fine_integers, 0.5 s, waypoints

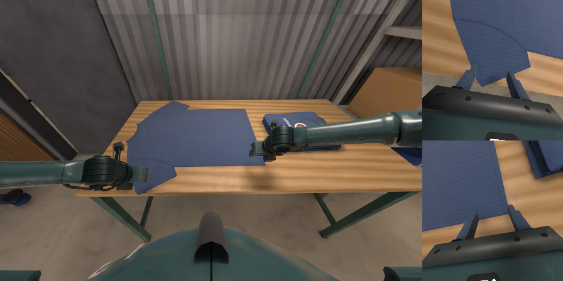R 519 -206 868, 48 1 -88, 1 -100 0, 65. L 412 263 864, 49 1 -87, 1 -100 -1, 65. Base. Head 0 43. Camera 112 0 1329, 73 0 -68, 0 -100 0
51908,-20648,86845,-30385,-110,-7764,6477,41193,26303,86357,-30311,-182,-7908,6457,0,0,0,11,7486

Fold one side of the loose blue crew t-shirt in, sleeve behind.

52279,-20052,82285,-30317,-122,-8177,6477,41775,26463,82094,-30242,-183,-8173,6457,-13,13,1,3,7486
